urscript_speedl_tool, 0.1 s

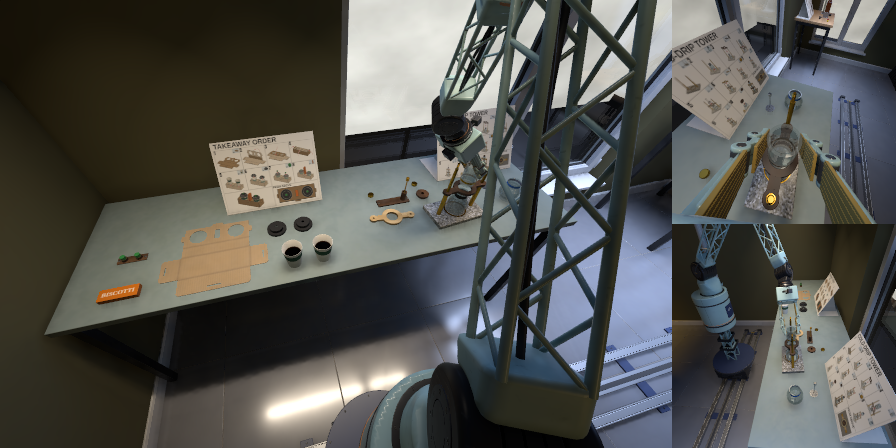R 512 605 816, 60 75 29, 44 0 -90, 58. Base. Camera 847, 0 75 66, 100 0 0

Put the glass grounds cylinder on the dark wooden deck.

speedl(in_tool([-0.045, 0.000, 0.049, 0.00, 0.00, 0.00]), a=5)
rq_move(185)
set_base([0.000, 0.000, 0.00])
